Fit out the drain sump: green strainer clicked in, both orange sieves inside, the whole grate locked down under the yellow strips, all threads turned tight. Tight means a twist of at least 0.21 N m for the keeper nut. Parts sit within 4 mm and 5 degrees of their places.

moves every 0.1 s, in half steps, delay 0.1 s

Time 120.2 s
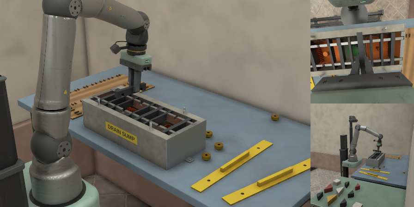C524 R480652615491599492430500572014e439563549

hold
hold
hold
hold
R500504500
R500514498
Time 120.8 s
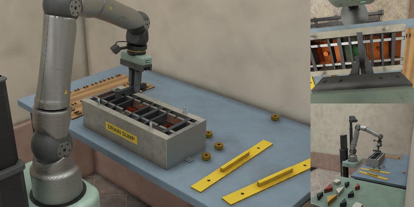C524 R480652615491599491430500572014e439563549

R502528498
R502538498
R500532498
R500518498
R500506498
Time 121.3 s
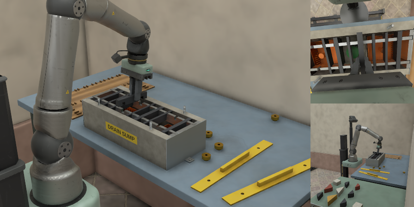C524 R480660614491599491430500572014e441564550

hold
R500498500
hold
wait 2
R500504502498498502500
R502508504
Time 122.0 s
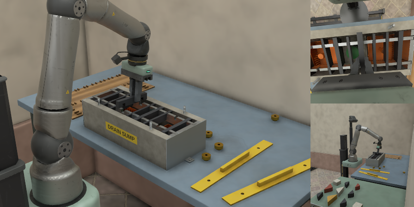C524 R480661614491599491430500571014e441564551

R502510504
R500508502
R502508502
R504508504502500498500
R502512502504500496500
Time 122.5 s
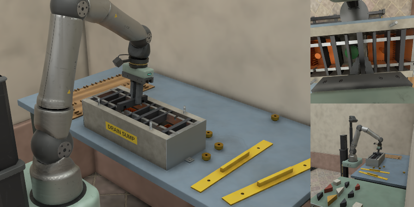C524 R481664615491599491429500571014e443564553

R500516500506500496500
R500522500506500496500
R500524500506500496500
R498516500
hold
